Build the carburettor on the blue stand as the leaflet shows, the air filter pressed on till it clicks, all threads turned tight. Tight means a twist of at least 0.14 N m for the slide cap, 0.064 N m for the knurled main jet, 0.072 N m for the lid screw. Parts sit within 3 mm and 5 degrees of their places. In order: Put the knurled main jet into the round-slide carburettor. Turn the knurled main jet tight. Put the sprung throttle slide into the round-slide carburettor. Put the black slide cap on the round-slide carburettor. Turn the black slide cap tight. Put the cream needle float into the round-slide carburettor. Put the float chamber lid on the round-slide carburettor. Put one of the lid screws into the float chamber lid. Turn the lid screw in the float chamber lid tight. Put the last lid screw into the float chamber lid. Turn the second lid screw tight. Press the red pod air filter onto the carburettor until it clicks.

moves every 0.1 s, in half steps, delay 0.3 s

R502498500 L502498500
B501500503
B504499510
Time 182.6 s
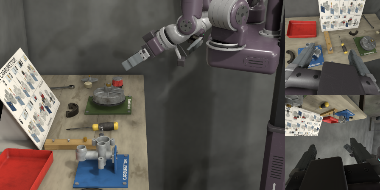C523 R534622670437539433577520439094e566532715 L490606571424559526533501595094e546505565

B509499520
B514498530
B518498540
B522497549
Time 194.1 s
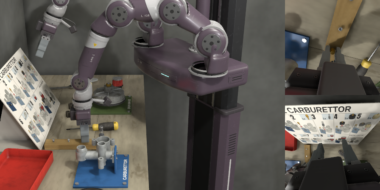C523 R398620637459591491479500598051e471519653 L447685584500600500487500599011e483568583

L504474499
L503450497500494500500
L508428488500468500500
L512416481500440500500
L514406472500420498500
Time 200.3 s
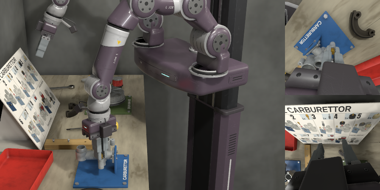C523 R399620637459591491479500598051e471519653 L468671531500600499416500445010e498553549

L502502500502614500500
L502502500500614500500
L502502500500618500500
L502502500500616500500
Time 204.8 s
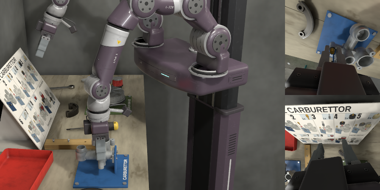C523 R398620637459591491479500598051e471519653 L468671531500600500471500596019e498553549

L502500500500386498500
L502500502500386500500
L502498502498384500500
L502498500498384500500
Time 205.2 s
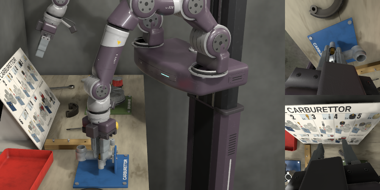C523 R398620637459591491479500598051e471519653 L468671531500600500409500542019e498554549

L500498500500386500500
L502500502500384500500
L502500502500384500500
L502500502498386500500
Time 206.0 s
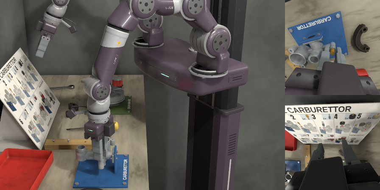C523 R398620637459591491479500598051e471519653 L468672531500600500468500405019e498554549

hold
hold
L502500502500526502500
L502498502500570502500
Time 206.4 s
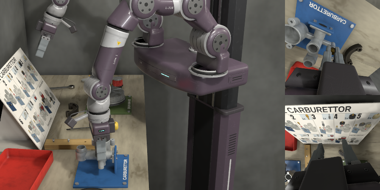C523 R398620637459591491479500598051e471519653 L468672531500600500528500404011e498554549

L502498502502602500500
L502498502502614500500
L502498502502614502500
L502498502502614502500
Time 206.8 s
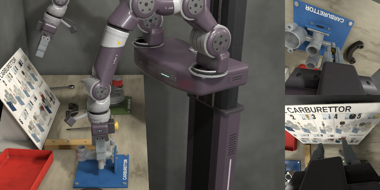C523 R398620637459591491479500598051e471519653 L468672531500600500506500400011e498554549

L502498502502614500500
L502498500502616500500
L502498500502614500500
L502498500502614500500
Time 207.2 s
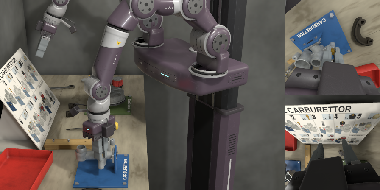C523 R398620637459591491479500598051e471519653 L468672531500600500431500428011e498554549

L502498500502616500500
L502498500502616500500
L502498500502616500500
L502498500500616500500
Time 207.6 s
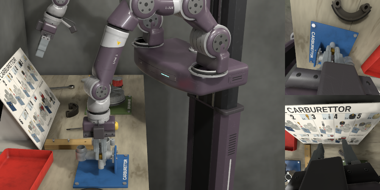C523 R398620637459591491479500598051e471519653 L468672531500600500400500492011e498554549

L502498500500616500500
L502498500502616500500
L502498502502614502500
L502498500500614502500
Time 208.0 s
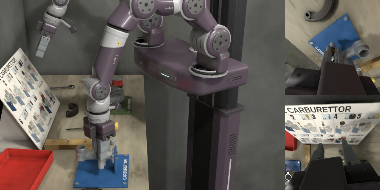C523 R398620637459591491479500598051e471519653 L468672531500600500435500576011e498554549

L502498500500616500500
L502498500500616500500
L502498502500614502500
L502498502502614502500
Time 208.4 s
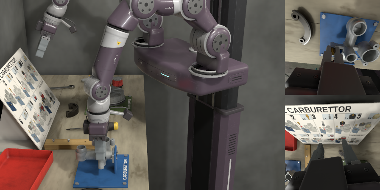C523 R398620637459591491479500598051e471519653 L468672531500600500513500599011e498554549

L502498502502614500500
L502498502500614500500
L502498502502614500500
L502498502502614500500
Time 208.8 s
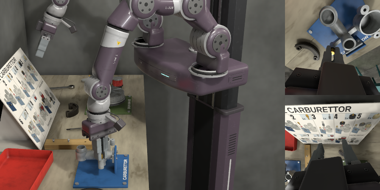C523 R398620637459591491479500598051e471519653 L468672531500600499577500564011e498554549

L502498502502616500500
L502498502502616502500
L502498502502590502500
L502498502500546500500
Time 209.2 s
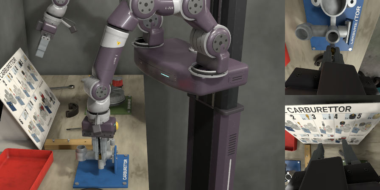C523 R398620637459591491479500598051e471519653 L468672531500600500599500487011e498554549

hold
hold
L502498502500500500510
L502498502500500500508
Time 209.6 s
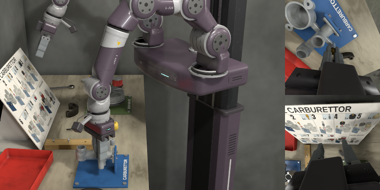C523 R398620637459591491479500598051e471519653 L468672531500600500566500424011e498554549

hold
hold
L502498500500492500500
L502498500500454500500
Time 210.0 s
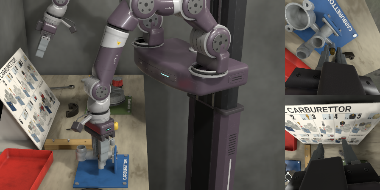C523 R398620637459591491479500598051e471519653 L468672531500600500565500424020e498554549

L502498500500412500500
L502498500498390500500
L502498500498384500500
L500498502500386500500
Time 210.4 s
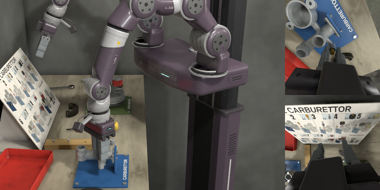C523 R398620637459591491479500598051e471519653 L468672531500600500575500433019e498554549

L502500502500384500500
L502500500500384498500
L502498500500384498500
L502498500498384500500
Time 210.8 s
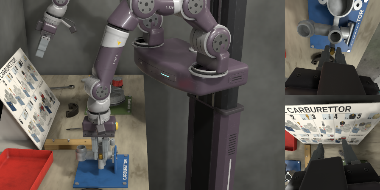C523 R398620637459591491479500598051e471519653 L468672531500600500600500508019e498554549

L502498502498386500500
L502498502500386500500
L502498500500386500500
L502498500500386500500
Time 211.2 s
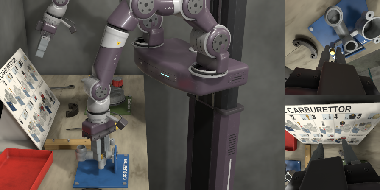C523 R398620637459591491479500598051e471519653 L468672531500600500560500580019e498554549

L502498502500384500500
L502498502500384498500
L502500502500386498500
L500500500498384500500
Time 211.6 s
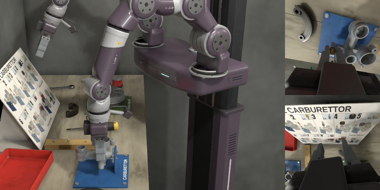C523 R398620637459591491479500598051e471519653 L468672531500600500481500598019e498554549

L500498500498384500500
L502498500500386500500
L502498500500386500500
L502498500498384500500
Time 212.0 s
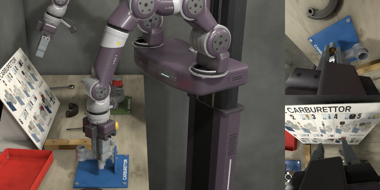C523 R398620637459591491479500598051e471519653 L468672531501600500414501552019e498554549

L502498502498386500500
L502498502500386500500
L502498502500384500500
L502498500498384500500
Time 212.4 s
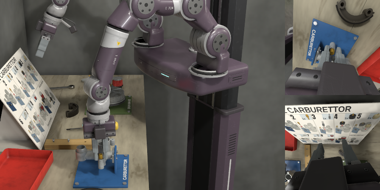C523 R398620637459591491479500598051e471519653 L468672531501600500404501471019e498554549

L502500500498384500500
L502500502500384500500
L502498502500392500481
L502498500500432500500
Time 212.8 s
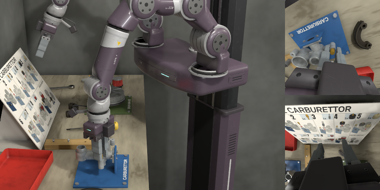C523 R398620637459591491479500598051e471519653 L468672531500600500448500414019e498554549

L502498500500474500500
hold
L502498500500508500500
L502498500500548500500
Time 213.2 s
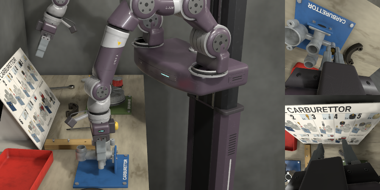C523 R398620637459591491479500598051e471519653 L468672531500600500526500403011e498554548

L502498500500590500500
L502498500500610500500
L502498502500614500500
L502498502500616502500
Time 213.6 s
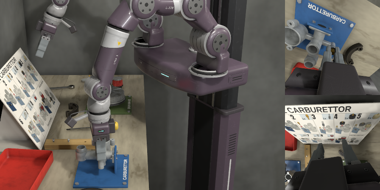C523 R398620637459591491479500598051e471519653 L468672531500600500516500401011e498554548

L502498502502614502500
L502498502502614500500
L502498502502614500500
L502498502502614500500
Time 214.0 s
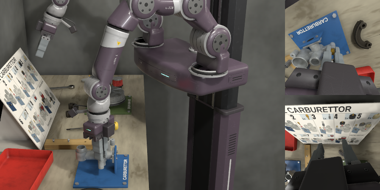C523 R398620637459591491479500598051e471519653 L468672531500600500438500421011e498554549

L502498502502616500500
L502498502502616500500
L502498502502614500500
L502498502502614500500
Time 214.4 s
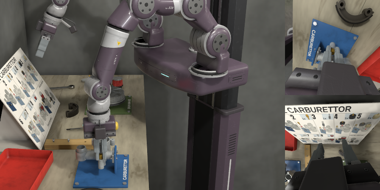C523 R398620637459591491479500598051e471519653 L468672531500600500400500492011e498554549

L502498502502614500500
L502498502502614500500
L502498502500616500500
L502498502500616500500
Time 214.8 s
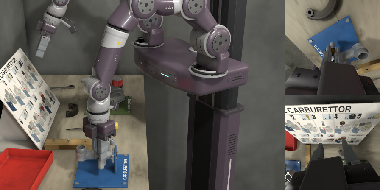C523 R398620637459591491479500598051e471519653 L468672531500600500428500569011e498554549

L502498502502614500500
L502498502502616500500
L502498500502616500500
L502498500502616502500
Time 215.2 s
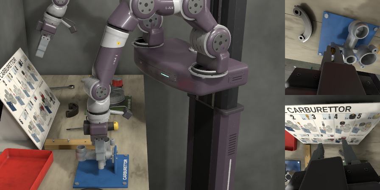C523 R398620637459591491479500598051e471519653 L468672531500600500503500600011e498554549

L502498500502616502500
L502498500500616500500
L502498500500614500500
L502498500500614502500
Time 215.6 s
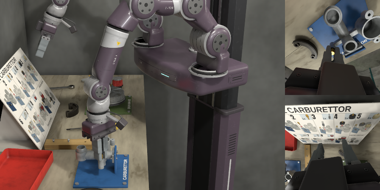C523 R398620637459591491479500598051e471519653 L468672531500600500576500565011e498554549

L502498500500616502500
L502498500502616500500
L502498500502606500500
L502498500500568500500
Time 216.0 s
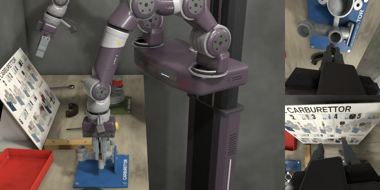C523 R398620637459591491479500598051e471519653 L468672531500600500599500487011e498554549

L502498500500528500500
hold
hold
L502498500500498500510
